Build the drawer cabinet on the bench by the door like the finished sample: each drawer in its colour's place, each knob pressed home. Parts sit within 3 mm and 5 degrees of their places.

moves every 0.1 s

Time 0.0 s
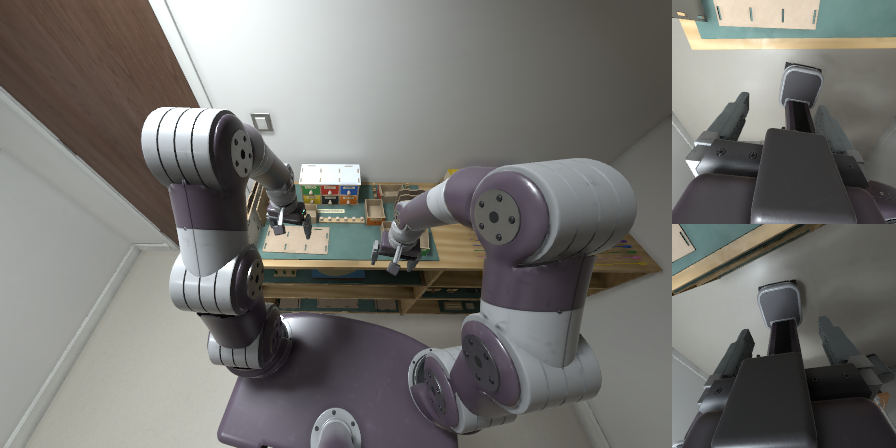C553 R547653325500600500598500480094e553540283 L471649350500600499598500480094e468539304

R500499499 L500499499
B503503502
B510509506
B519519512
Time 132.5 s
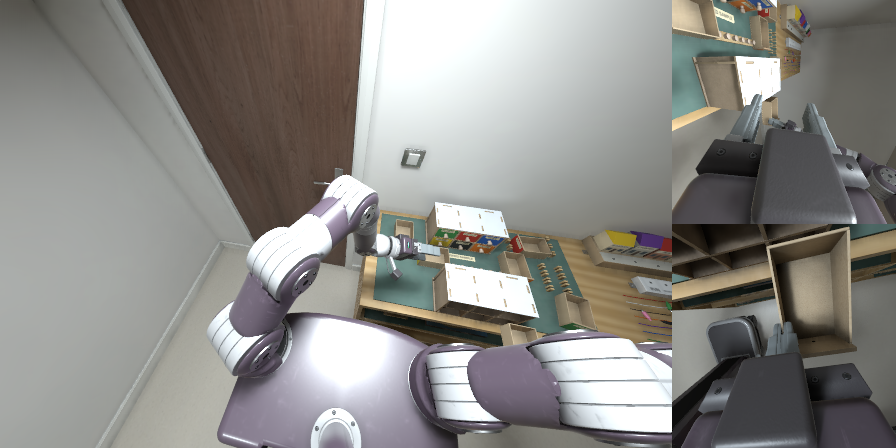C553 R649710271507594533598500479002e617592252 L583663339595531500530408475060e512580321

hold
R503499510
R504499521
R502498517 L497499500
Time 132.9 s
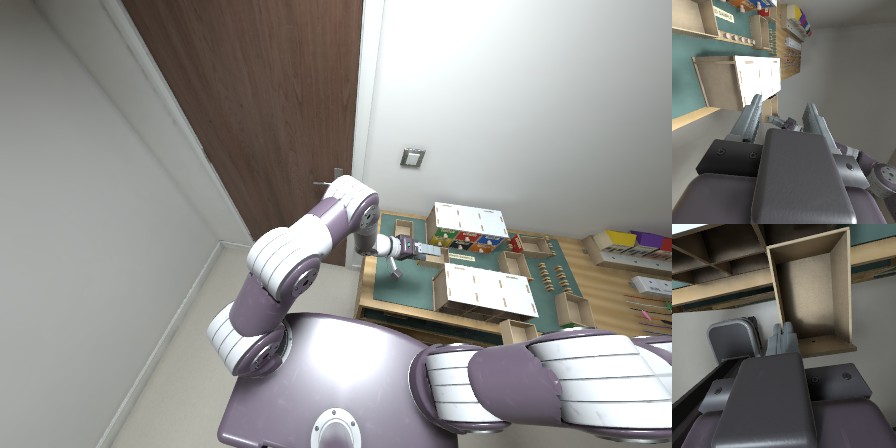C553 R650710275507594533598500478002e616592255 L583663339595531501530408475060e511580322

hold
hold
R499499498
R499499499
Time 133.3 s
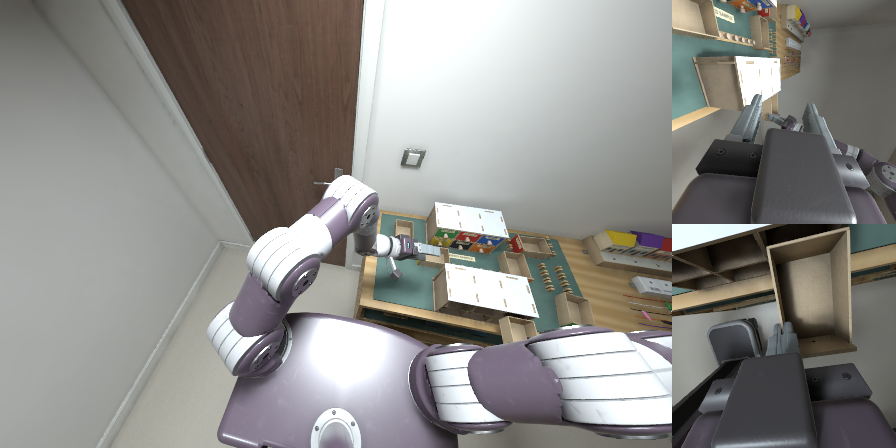C553 R650710277507594533598500478002e617592256 L583663339595531500530408475060e511580321

R499498503
R498498507
R499498508
R500498506
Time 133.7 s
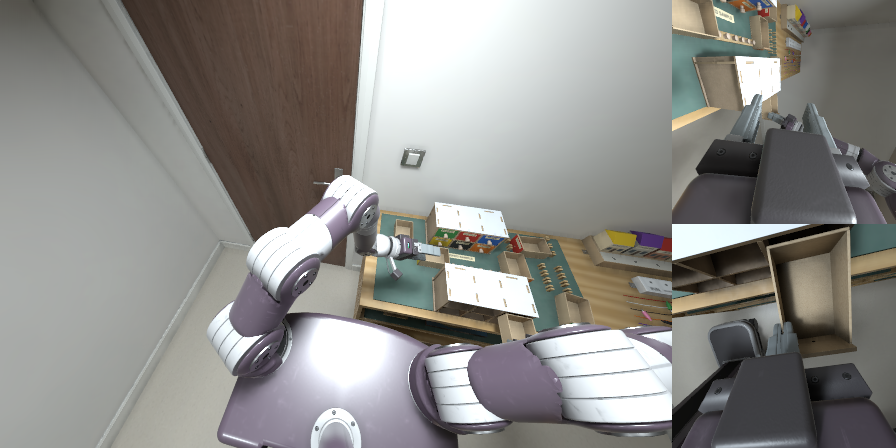C553 R650710279507594533598500478002e617592257 L583663339595531500530408475060e511580321

R500498503
hold
hold
hold
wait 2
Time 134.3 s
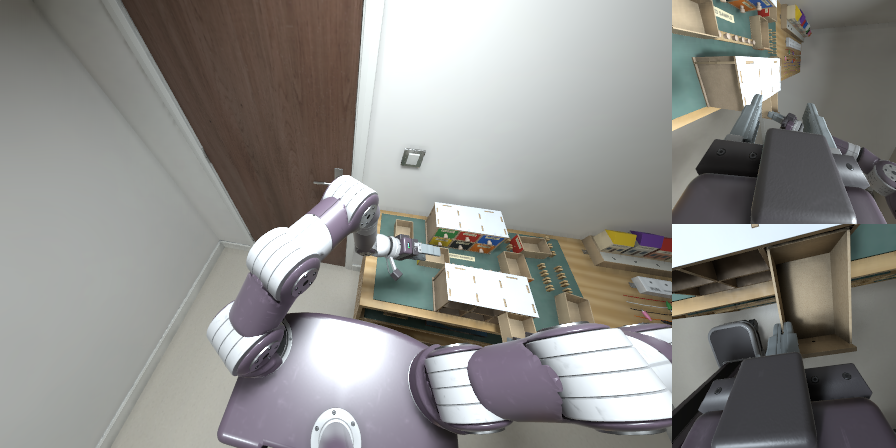C553 R650710280507594533598500478002e617592258 L583663339595531500530408475060e511580321

R499499500
hold
hold
hold
R501499512
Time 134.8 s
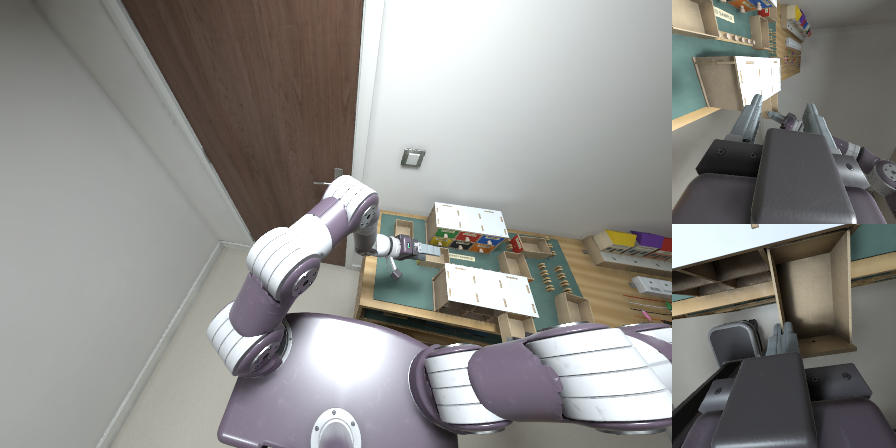C553 R650710280507594533598500479002e617592258 L583663339595531500530408475060e511580321

R503499524
R505500529
R505500529
R505501529
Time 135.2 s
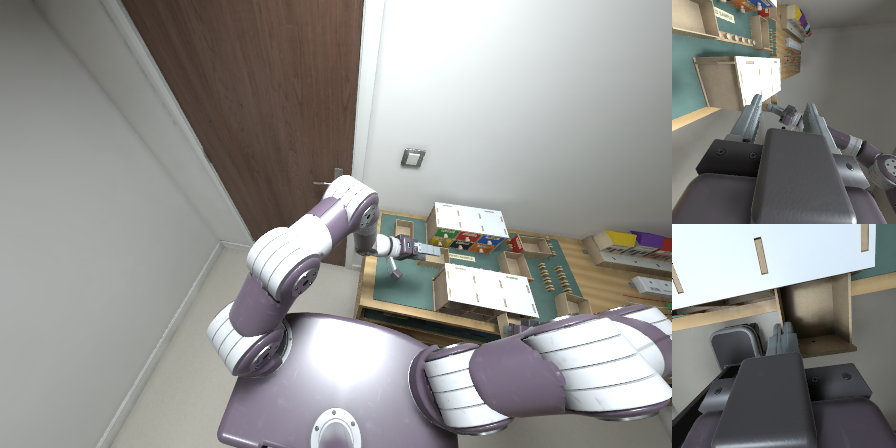C553 R653711291507594532598500479002e618594266 L583663339595531501530408475060e511580321

R505501526
R502501516
R500500505500500500516
R498500500
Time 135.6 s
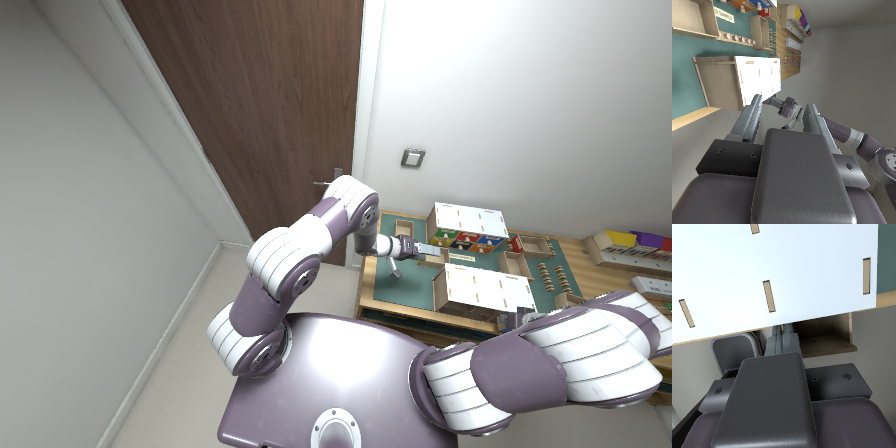C553 R655712299507594533598500478018e619595271 L583663339595531501530408475060e512580321

hold
hold
R499495499
R499478498
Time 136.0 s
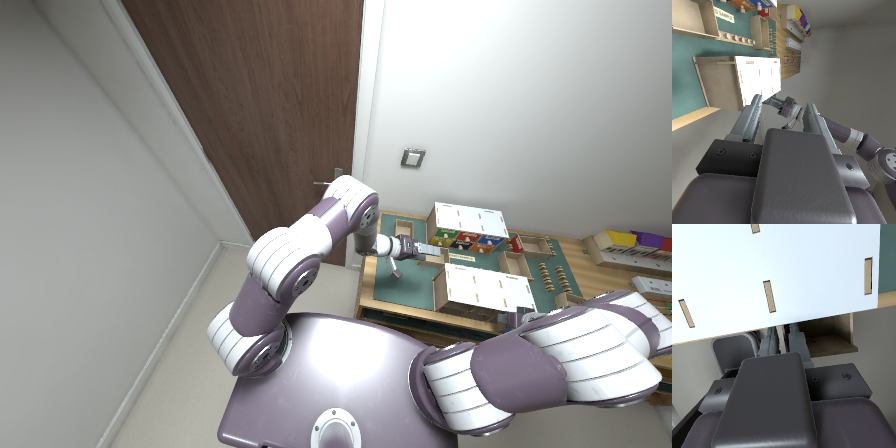C553 R654711299507594532598500479018e618595271 L583663339595531500530408475060e511580321

R499462494
R505469480
R511487466
R515498458
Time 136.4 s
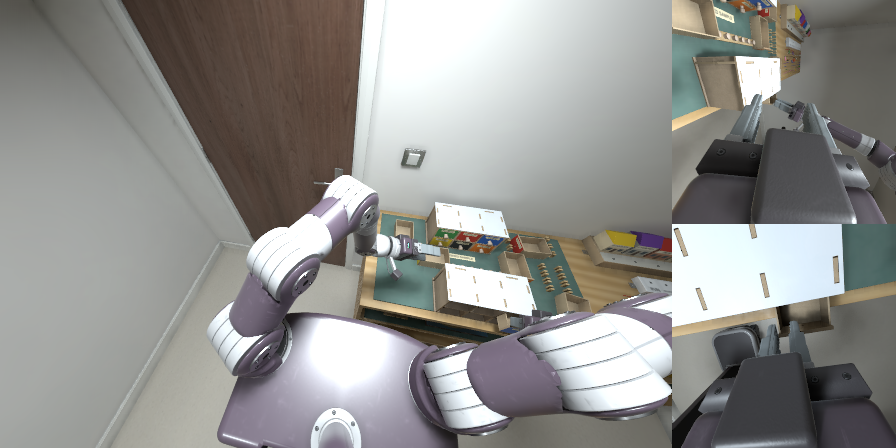C553 R657701291508594533598499478018e619586265 L583663339595531500530408475060e512580321

R515502459
R509511474
R502520491
R498525499
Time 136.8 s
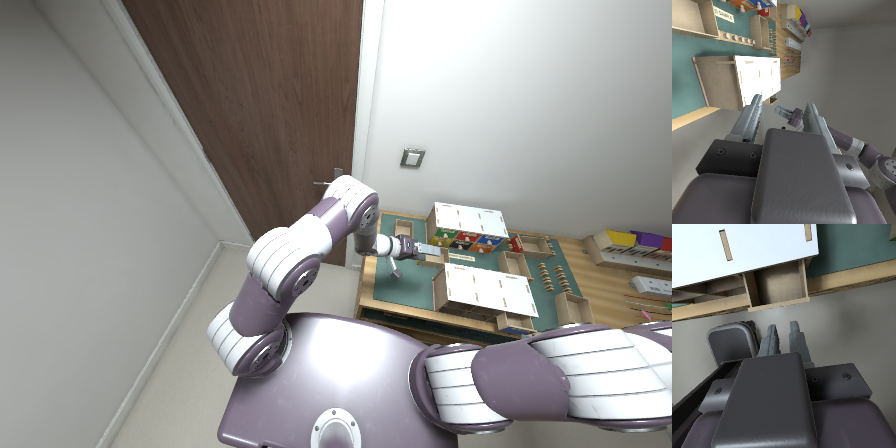C553 R661706281507594533598500479018e621591259 L583663339595531501530408475060e511580322

R498525500
R499515500
hold
hold
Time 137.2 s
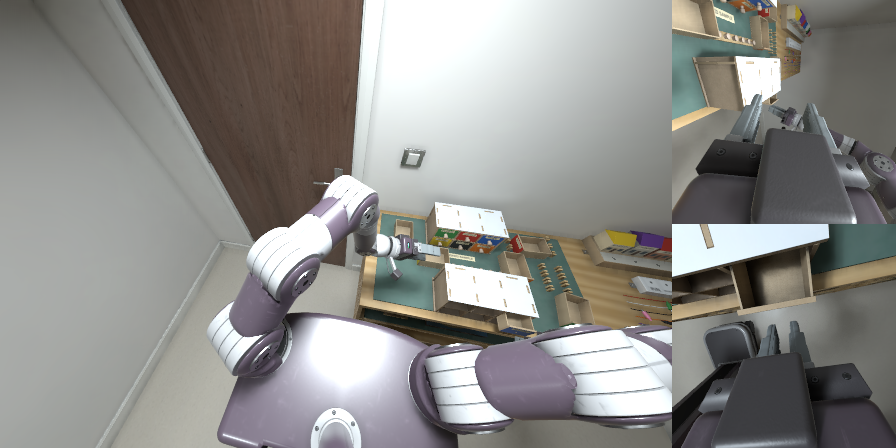C553 R661713281507594533598500479018e623597258 L583663339595531500530408475060e511580321

hold
R499499509e504500506 Le501500499
R501499518
R503499521
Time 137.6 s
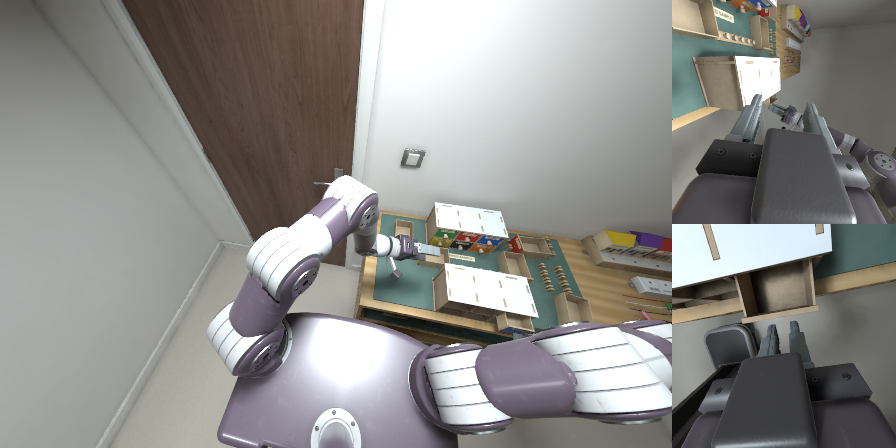C553 R662713285507594533598500479018e624597261 L583664339595531501530408475060e511581321

R506499521
R505499521
R505498520
R504498517
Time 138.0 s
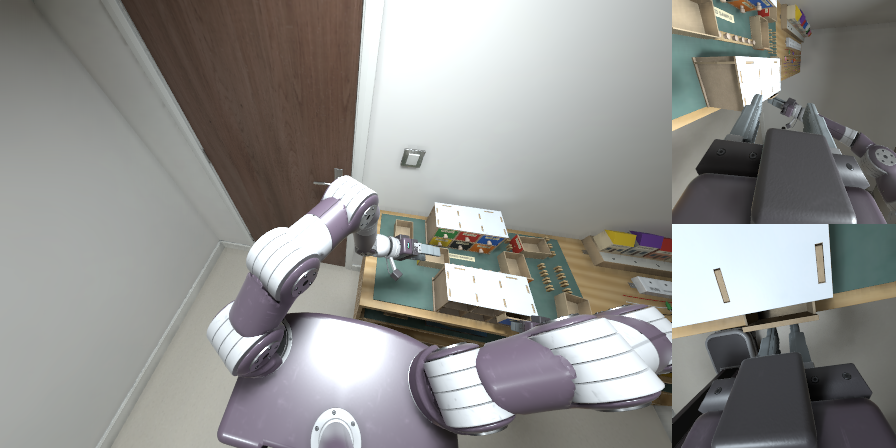C553 R664713294507594532598500479018e624599267 L583664339595531501530408475060e511581321

R502498512
R500498506
hold
hold
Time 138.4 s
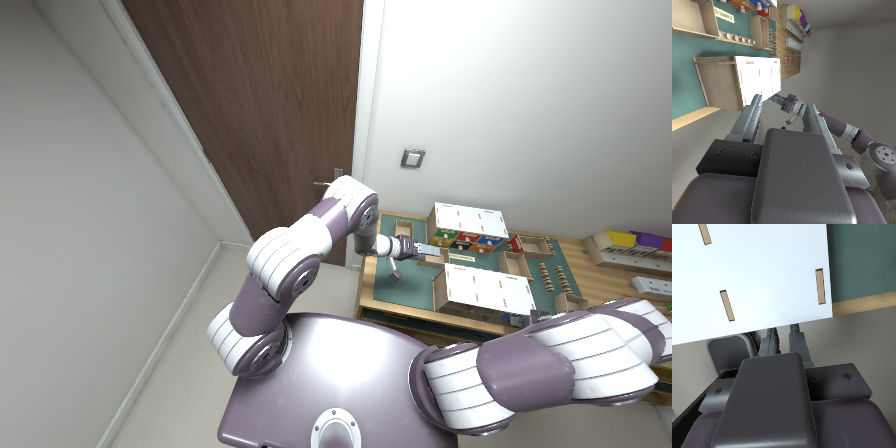C553 R665713297507594533598500479018e625599269 L583664339595531500530408475060e511581321

R499499499
L496499501500499500500
R498499495 L481500513500496500500
R496498491 L464501525499492501500
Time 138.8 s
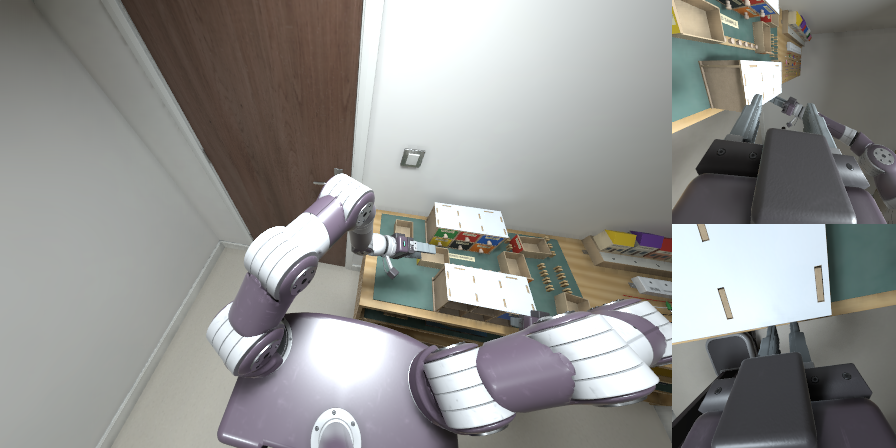C553 R665713296507594533598500479018e624599269 L578664343595531504532408476060e509581322

R491493491499502502500 L454501531499489501500
R486488493498505505503 L453501531499489501500
R480481497496509508500 L454500530499488500500
R475476502494512511500 L454500530500488500500
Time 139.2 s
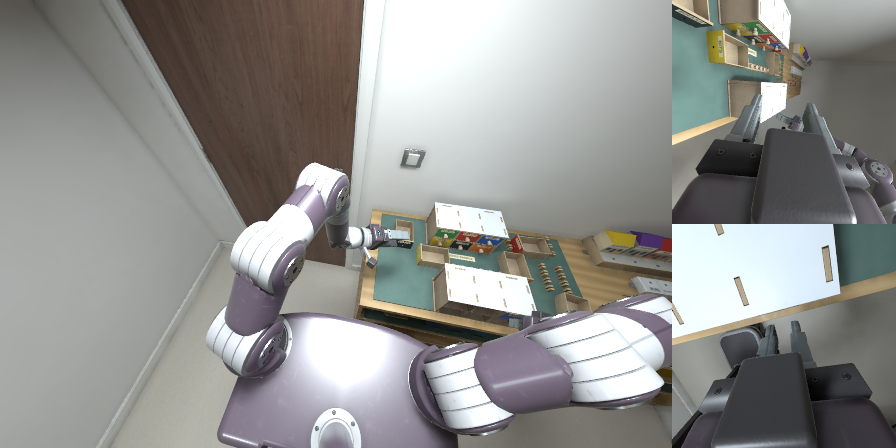C553 R659707294502596529595507469021e624593268 L559664356593532519536408483060e498579329

R473475509492513511500 L453500530500487500500
R473479516492514510500 L452500530500487500500
R474483523492515508500 L451499529500487500500
R475487528492516507500 L451499529501486500500
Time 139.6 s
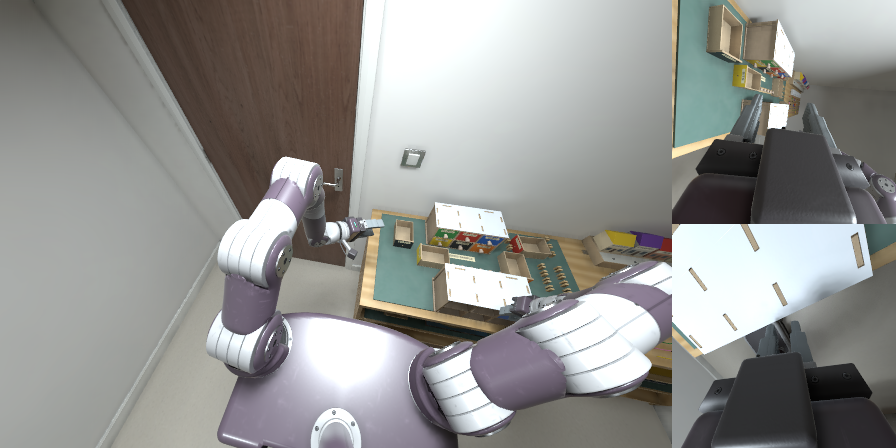C553 R649699302495598518585514449021e620582277 L539664368588532536538408490060e486578333

R476491532493516505500 L451498528501486500500
R477493534494516503500 L450498527501486500500
R477494535494517502500 L449497527502486500500
R477495536494517501500 L452497524502486500500
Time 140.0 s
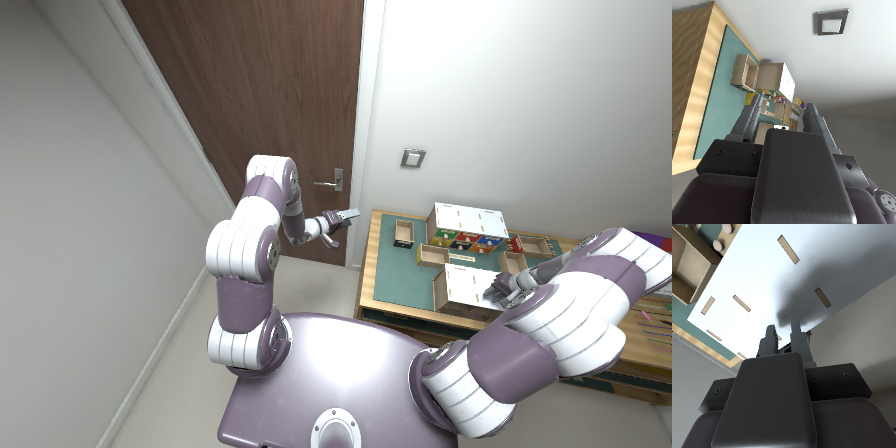C553 R640697317494599510569511429021e614579289 L519664379579531553539408496060e473578336

R477496537494517500500 L469498515501491500500
R477496537495517498500
R478497537496517497500
R478499537497517496500
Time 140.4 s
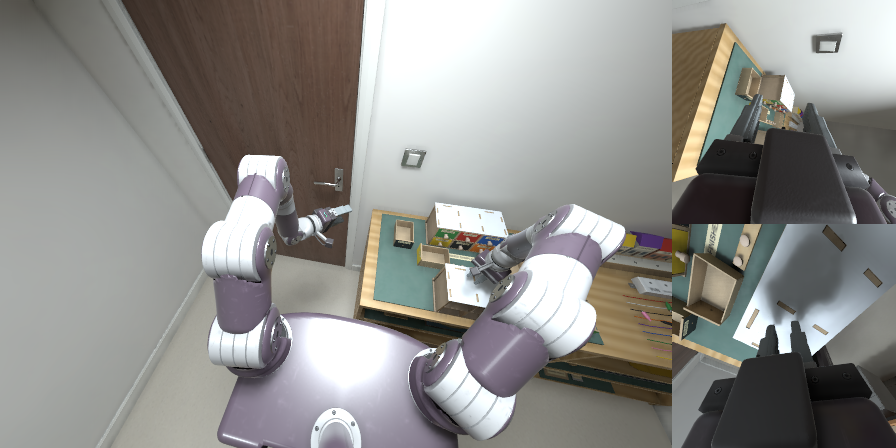C553 R631696333499600503550503414021e606579301 L514664382576531557540408497060e469578336

R478500537497517495500
R478501536498518494500
R478503535499518493500
R478507534500518492500
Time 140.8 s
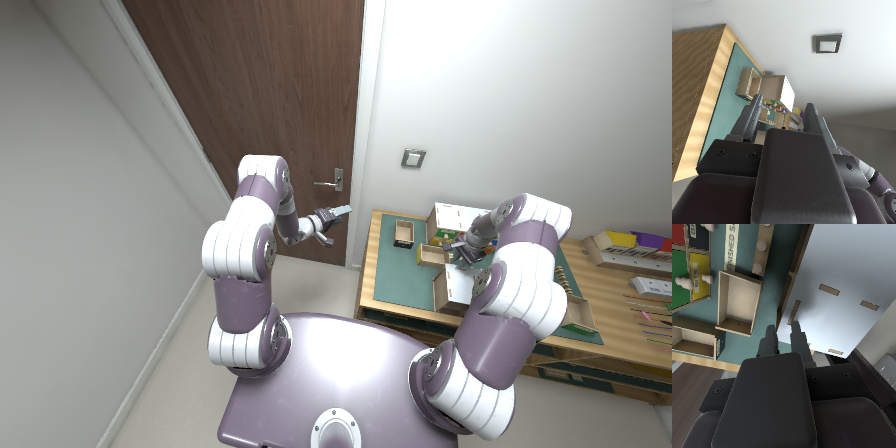C553 R622697349508600499527496404021e596583312 L514664382576531557540408497060e469578335

R479513531500518491500 L499499499
R481519528501518490500
R482527523501518489500
R483534518502518489500
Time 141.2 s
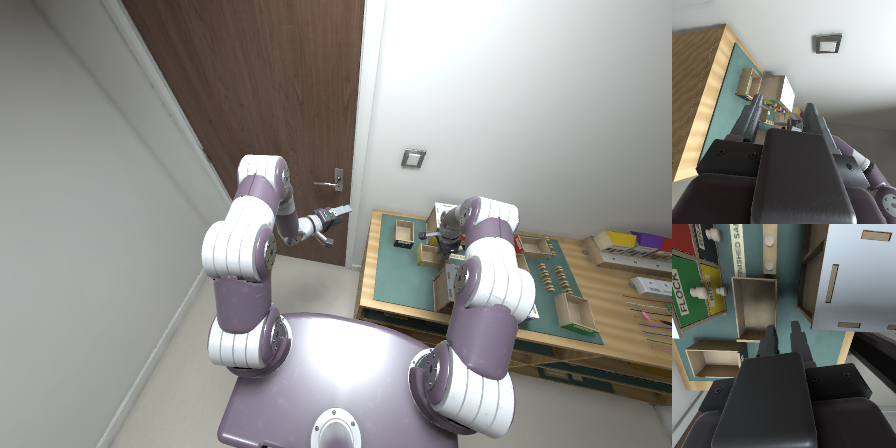C553 R614707360522597494501494400021e586595321 L514664382576531557540408497060e469578335

R483540513504518488500
R484541509505517488500
R490526504503511492500
hold
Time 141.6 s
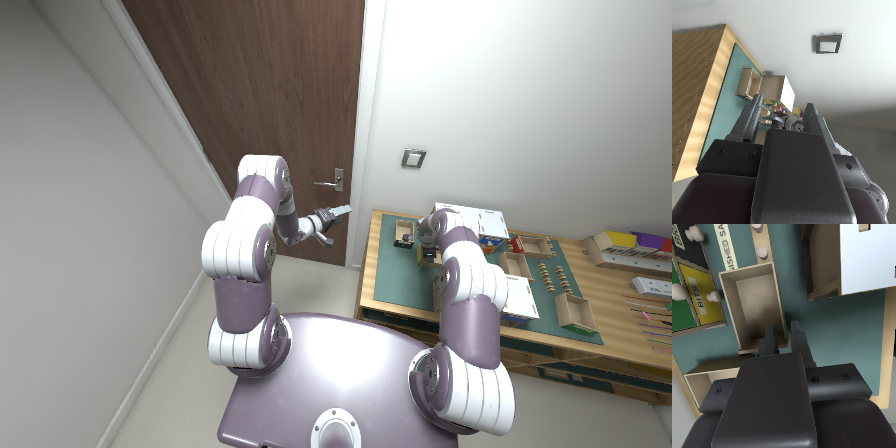C554 R609721364533594492481499402021e577612325 L514664381576531557540408497060e469578335

R500500498
hold
hold
hold
R501499499
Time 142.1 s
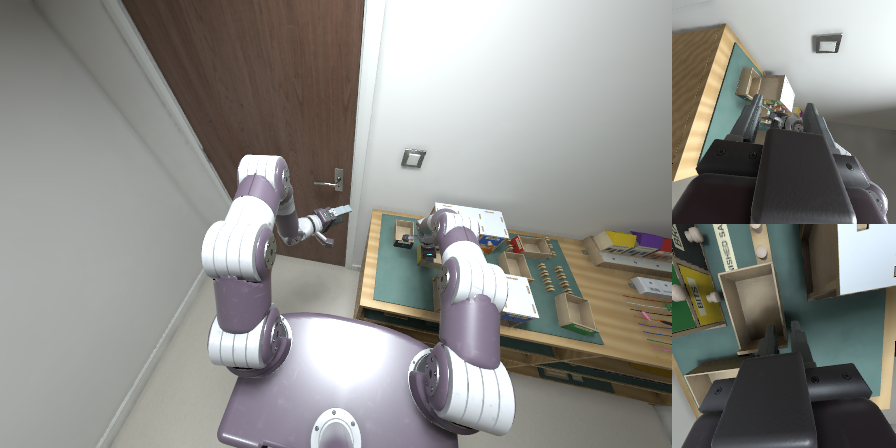C553 R608721363533594493481499402021e577612325 L514664382576531557540408497060e469578335

L501499499
hold
hold
hold
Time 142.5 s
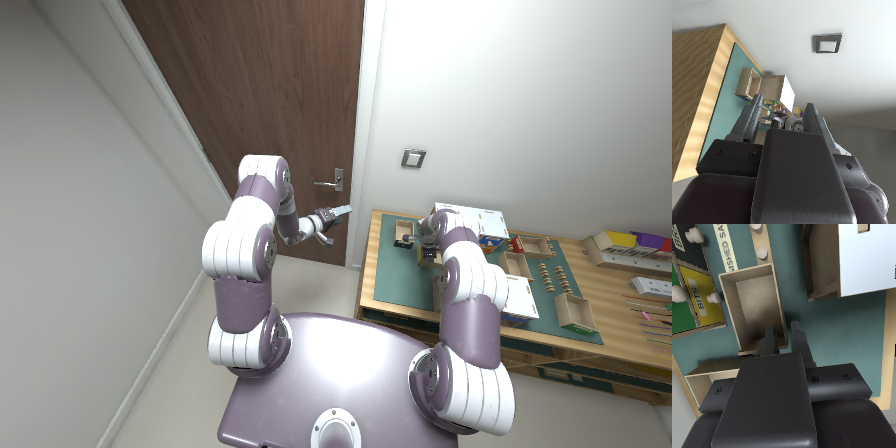C553 R609721363533594493481499402021e577612325 L515664382576531557540408497060e470578335

R497510500
R494521501
R498526500
R504522499
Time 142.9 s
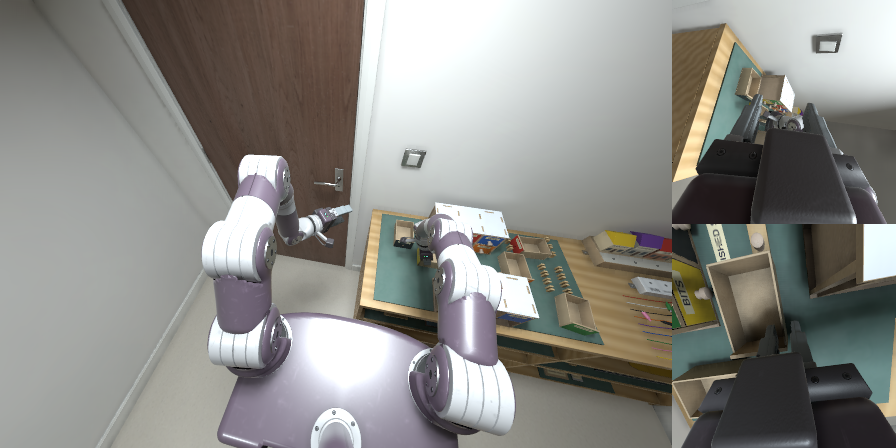C553 R608728364533594492481499402021e577620325 L515664382576531557540408497060e470578335

R504513498
R501504499
hold
R500498499501500499479
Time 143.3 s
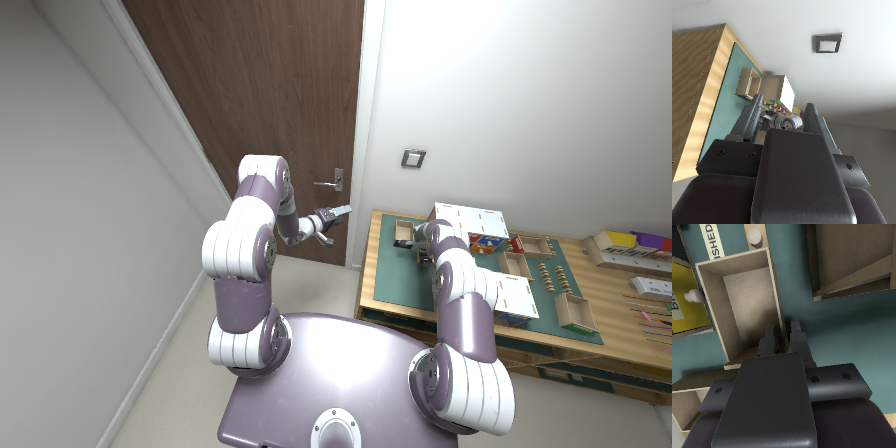C553 R609732364533594492481499402021e577624325 L514663382576531557540408497060e469578335

hold
R500499499
hold
hold
hold
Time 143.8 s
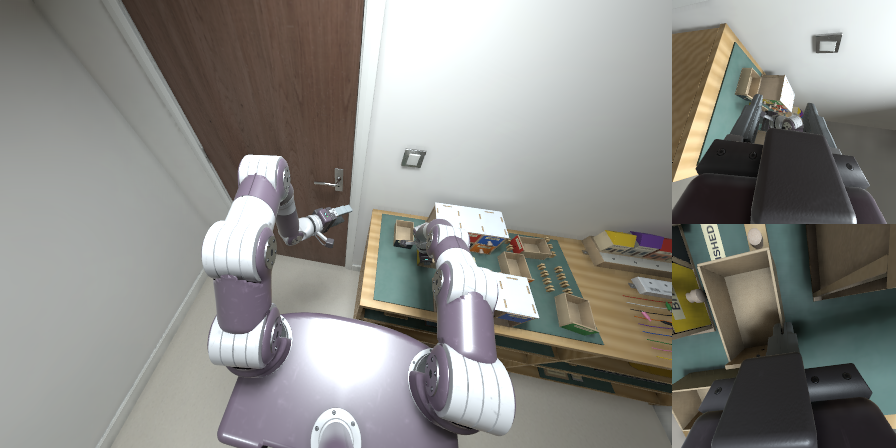C553 R609732364534594493481500402002e577623325 L515664382576531557540408497060e470578335

R500494499
R499489498500499501500
R494485495498496503500
R488483491496493507500
